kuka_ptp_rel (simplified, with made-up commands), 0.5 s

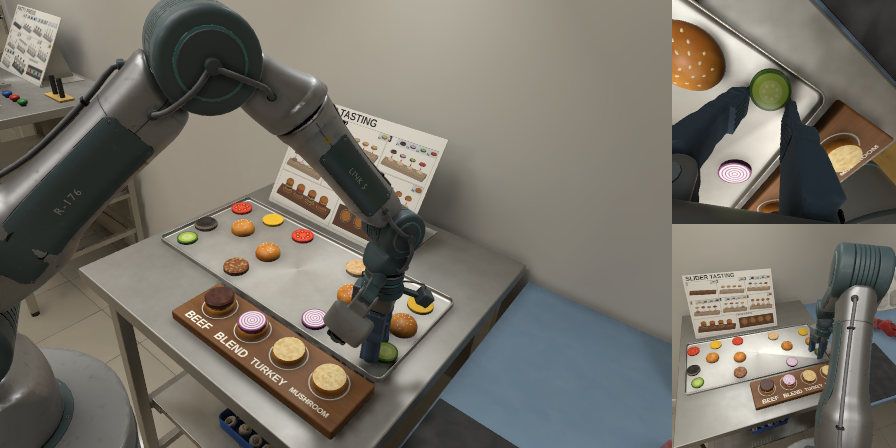R joints 61 41 100 -6 44 -128, 282 -483 19, -10 4 -99, -95 30 11, 42. Torso joints 205. Base. Camera -321 -434 648, 85 4 -52, 8 -99 6

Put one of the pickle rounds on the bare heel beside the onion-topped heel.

PTP_REL {A1 -0.63, A2 -6.29, A3 3.89, A4 0.31, A5 2.39, A6 0.25}
GRIP(35.8)
